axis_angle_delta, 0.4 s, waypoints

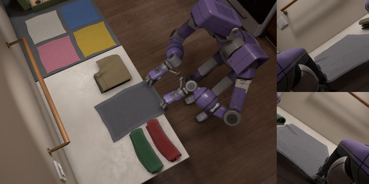R 519 -63 836, 42 3 -90, 91 0 42, 0, tips 14 35 125, 21 50 126, 4 50 127, -13 47 122. L 519 94 835, 42 -3 -91, -91 0 -42, 0, tips 14 -39 125, 21 -51 126, 3 -49 126, -12 -47 122. Base. Camera 958 632 2415, -20 -39 -90, -89 46 0

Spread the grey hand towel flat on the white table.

right position: 0.7 0.0 0.5; rotation: 0.02 1.00 0.00 13.2; thumb: 0.7 4.6 -2.5; index: -0.3 -2.5 -1.4; middle: 0.2 -1.6 -0.9; ring: 0.0 0.0 0.0
left position: 0.7 0.0 0.5; rotation: -0.01 1.00 0.01 13.1; thumb: 0.7 -4.3 -2.5; index: -0.3 2.5 -1.4; middle: 0.2 1.5 -0.9; ring: 0.0 0.0 0.0
base: 0.0 0.0 0.0
